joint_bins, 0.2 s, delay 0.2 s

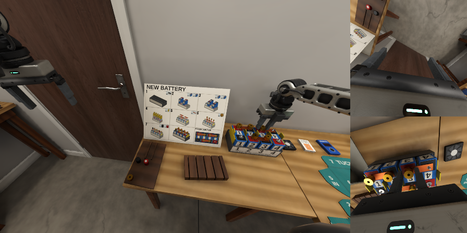R joints 80 74 -94 79 -90 77 21, 429 -501 121, 0 0 -100, -28 -96 0, 31. L joints 108 53 -94 83 -80 101 -149, 490 320 322, 0 0 -100, 0 100 0, 110. Torso joints 461. Base. Camera 122 -14 540, 73 -13 -67, -17 -98 0

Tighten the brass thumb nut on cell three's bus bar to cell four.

133 128 121 128 130 126 37 72 128 128 128 128 128 128 128 255 128 128 128 128
